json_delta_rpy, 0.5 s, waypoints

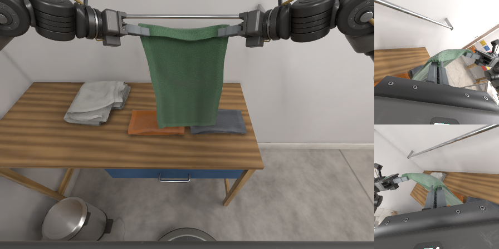R 635 -104 1294, 55 74 -39, 61 -68 -42, 3. L 638 124 1295, 54 -75 -39, -61 -67 42, 3. Base. Head 0 52. Camera 126 0 1519, 61 0 -79, 0 -100 0

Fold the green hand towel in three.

{"right": {"position": {"x": -45.9, "y": -0.8, "z": -44.0}, "rotation": {"roll": 0.5, "pitch": 0.4, "yaw": -0.1}, "grip": 0.02}, "left": {"position": {"x": -46.7, "y": 0.8, "z": -44.3}, "rotation": {"roll": -0.1, "pitch": 0.1, "yaw": -0.1}, "grip": 0.01}}
